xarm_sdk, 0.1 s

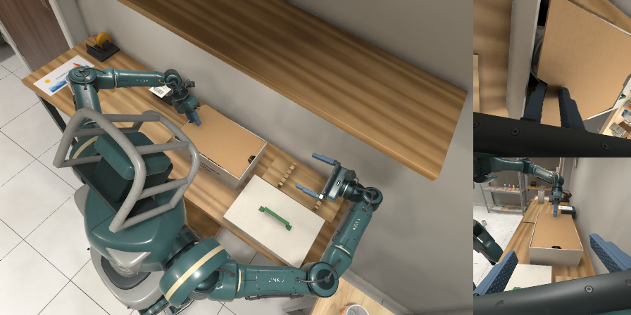R 533 -200 288, -22 95 -24, 91 28 30, 110. L 445 285 121, 11 -52 -85, 20 -83 53, 22. Base. Camera -29 -318 1149, 41 31 -86, 73 -67 11
right.set_servo_cartesian([532.7, -200.0, 287.5, 128.9, -67.6, 156.1])
right.set_gripper_position(850)
left.set_servo_cartesian([444.5, 284.5, 121.3, 148.2, 0.7, 13.3])
left.set_gripper_position(173)
base.move(0.0, 0.0, 0.0)

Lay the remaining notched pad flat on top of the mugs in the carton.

right.set_servo_cartesian([533.0, -199.9, 287.9, 129.0, -67.6, 156.1])
left.set_servo_cartesian([444.2, 286.7, 122.0, 151.3, 0.0, 14.2])
left.set_gripper_position(172)
